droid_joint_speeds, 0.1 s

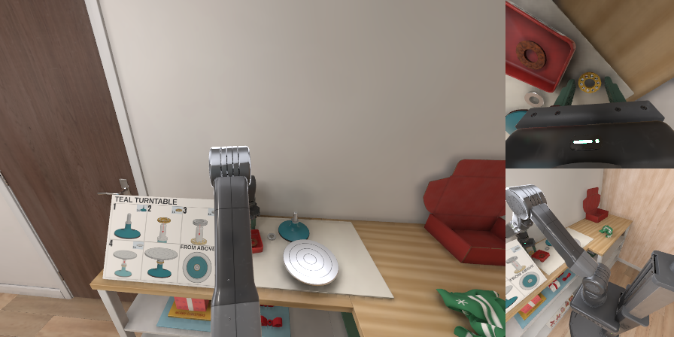R joints -1 52 66 0 62 51, 665 -58 924, -1 0 -100, 77 64 0, 56. Torso joints 478. Base. Camera -75 -9 1554, 91 -9 -41, -10 -100 0

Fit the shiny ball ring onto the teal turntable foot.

[0.00, 0.00, 0.00, 0.00, 0.00, 0.00, 0.86, 0.000, 0.000, 0.000, 0.00]
